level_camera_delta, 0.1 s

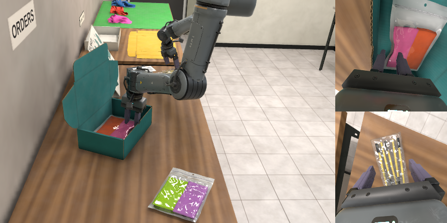R 67 797 1986, 25 95 17, 58 0 -82, 94. L -113 791 1304, -9 99 6, -94 -10 33, 33. Base. Camera 863, 2 49 87, 100 -5 0

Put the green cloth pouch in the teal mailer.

R501500500 L502449496505500506540 B500500500
